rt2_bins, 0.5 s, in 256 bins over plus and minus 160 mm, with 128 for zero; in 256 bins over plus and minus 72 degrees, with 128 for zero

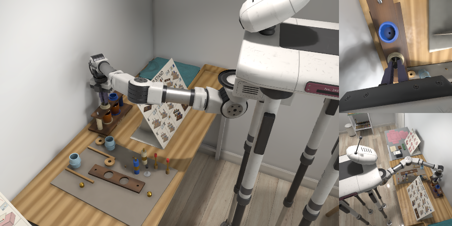R 873 -125 158, -1 0 -100, -99 14 1, 11. Base. Camera 217 1004 1126, 20 -74 -64, -96 -28 1

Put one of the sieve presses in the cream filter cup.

0 128 128 124 128 128 128 198 128 128 128
